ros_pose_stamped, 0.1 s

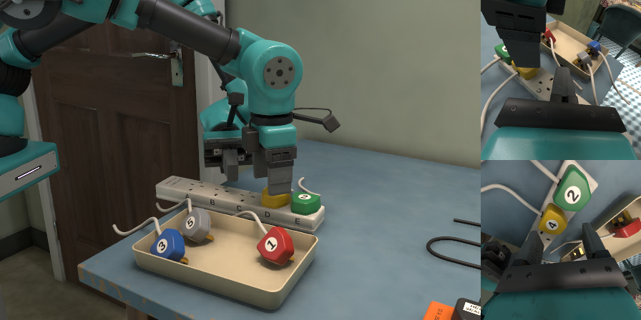R 776 14 83, 1 2 -100, 55 -83 -1, 67. L 693 47 78, 41 -88 -22, -91 -43 0, 0. Camera 953 -710 390, -29 89 -34, 95 30 -1
right_pose: {position: {x: 0.7757, y: 0.0139, z: 0.0834}, orientation: {x: -0.958, y: -0.288, z: -0.006, w: 0.007}}
right_gripper: {position: 0.0674}
left_pose: {position: {x: 0.6930, y: 0.0469, z: 0.0784}, orientation: {x: 0.659, y: -0.420, z: 0.527, w: 0.334}}
left_gripper: {position: 0.0000}

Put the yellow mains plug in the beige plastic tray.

right_pose: {position: {x: 0.7709, y: 0.0294, z: 0.0820}, orientation: {x: -0.969, y: -0.248, z: 0.000, w: -0.002}}
left_pose: {position: {x: 0.6965, y: 0.0468, z: 0.0779}, orientation: {x: 0.660, y: -0.419, z: 0.528, w: 0.333}}
